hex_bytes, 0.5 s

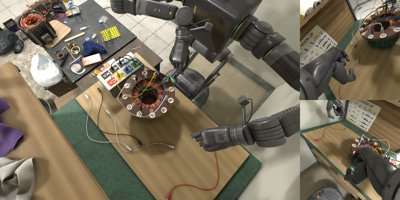R 152 626 407, 30 94 -15, -47 1 -88, 14, tips 17 26 106, 17 67 107, 7 43 74, -10 41 66, -21 39 60. L 194 616 88, -7 99 8, 99 5 14, 14, tips 17 -26 106, 18 -68 108, 6 -44 75, -10 -40 66, -21 -39 60. Base. Camera 832, -2 93 37, 100 2 0

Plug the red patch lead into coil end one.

9A78E6AFD800800800DAD80080080080080080080080080080080080080080080040BAD9B0A79D77B894D92800800800800800800800800800800800800800800800800800800
